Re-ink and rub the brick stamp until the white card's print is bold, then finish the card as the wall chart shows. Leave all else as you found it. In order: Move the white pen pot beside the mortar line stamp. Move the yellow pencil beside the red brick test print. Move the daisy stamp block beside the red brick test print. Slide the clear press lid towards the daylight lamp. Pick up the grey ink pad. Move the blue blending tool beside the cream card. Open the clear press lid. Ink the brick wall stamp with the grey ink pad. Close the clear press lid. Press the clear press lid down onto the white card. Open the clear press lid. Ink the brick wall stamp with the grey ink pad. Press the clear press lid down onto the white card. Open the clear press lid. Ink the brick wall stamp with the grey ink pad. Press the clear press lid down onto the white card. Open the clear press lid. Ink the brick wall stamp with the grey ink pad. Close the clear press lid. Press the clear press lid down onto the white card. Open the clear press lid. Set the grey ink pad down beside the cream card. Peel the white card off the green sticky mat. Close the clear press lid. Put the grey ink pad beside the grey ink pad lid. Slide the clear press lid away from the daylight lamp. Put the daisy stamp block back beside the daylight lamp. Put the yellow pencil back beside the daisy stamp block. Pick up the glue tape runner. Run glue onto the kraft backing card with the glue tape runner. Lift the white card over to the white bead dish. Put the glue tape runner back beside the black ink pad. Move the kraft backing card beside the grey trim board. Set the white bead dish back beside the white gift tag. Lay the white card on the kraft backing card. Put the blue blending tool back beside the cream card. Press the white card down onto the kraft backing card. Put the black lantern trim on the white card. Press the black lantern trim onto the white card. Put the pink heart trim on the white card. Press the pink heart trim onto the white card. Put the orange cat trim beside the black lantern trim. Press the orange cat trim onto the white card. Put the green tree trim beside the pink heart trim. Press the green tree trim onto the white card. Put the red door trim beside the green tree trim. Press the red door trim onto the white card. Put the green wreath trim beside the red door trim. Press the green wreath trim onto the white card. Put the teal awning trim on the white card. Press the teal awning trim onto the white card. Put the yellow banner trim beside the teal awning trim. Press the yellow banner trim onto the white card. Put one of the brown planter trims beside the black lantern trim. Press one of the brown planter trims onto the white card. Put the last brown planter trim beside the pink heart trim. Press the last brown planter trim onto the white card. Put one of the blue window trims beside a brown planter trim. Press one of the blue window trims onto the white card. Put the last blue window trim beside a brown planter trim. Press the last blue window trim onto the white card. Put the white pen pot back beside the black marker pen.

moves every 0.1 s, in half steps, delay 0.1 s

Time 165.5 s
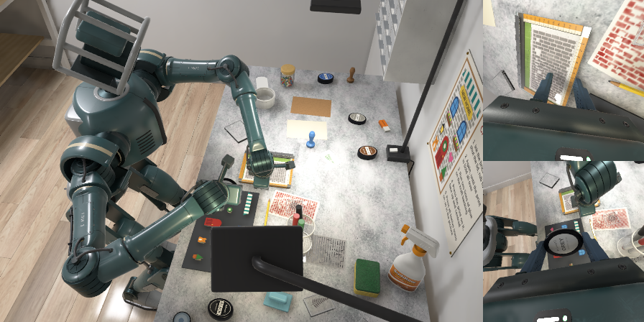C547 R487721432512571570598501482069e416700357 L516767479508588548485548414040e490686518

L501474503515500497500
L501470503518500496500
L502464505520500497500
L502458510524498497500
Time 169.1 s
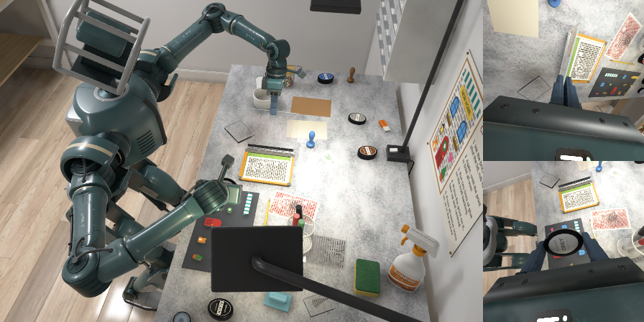C547 R487721432512571570598501482069e416700357 L524737528493592462484462409004e472688601

L508522540464500508500e469536538
L506524535465498506500
L505524530468498505500
L503520520475500505500
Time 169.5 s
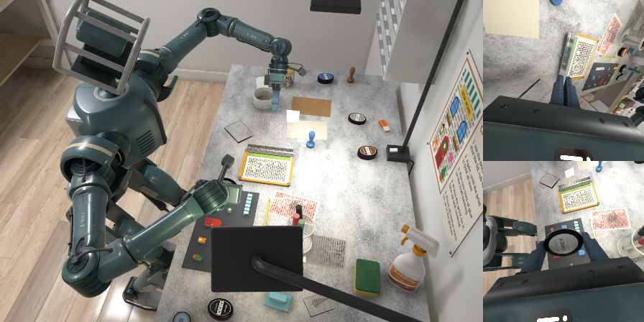C547 R487721432512571570598501482069e416700357 L525742536489579439487439422004e466696607

L502516510480500503500
L499510502487500502500
L500506500493500501500
L500502500497500501500
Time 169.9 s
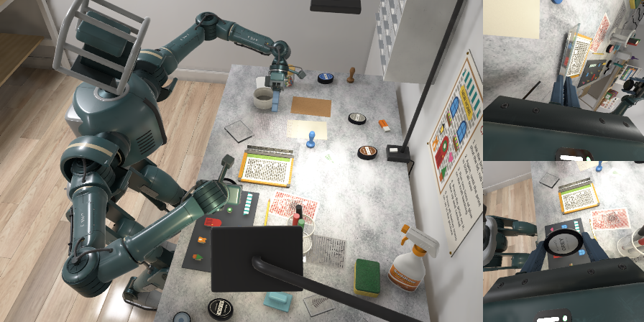C547 R487721432512571570598501482069e416700357 L526745538488570430488429431004e465698608

hold
L498500499
hold
hold
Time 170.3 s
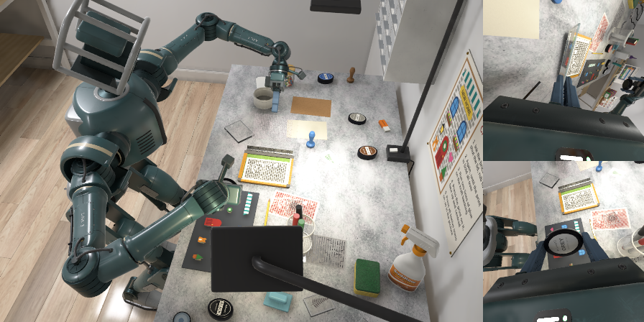C547 R487721432512571570598501482069e416700357 L526745538488570429488428431004e465699608

hold
R507506524
R513514552
R520524578
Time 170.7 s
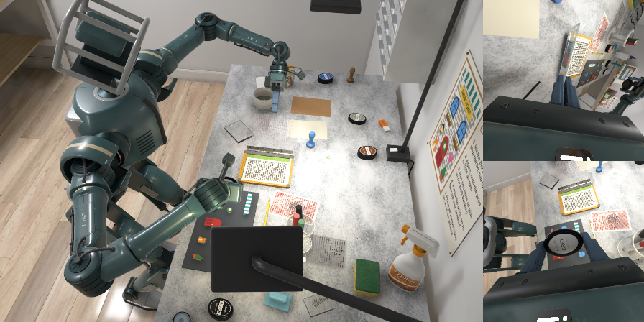C547 R488722437511571570598501483069e420700358 L526745538488570429488428431004e465699609

R524528592
R527530603
R527528603499502497500
R527528603
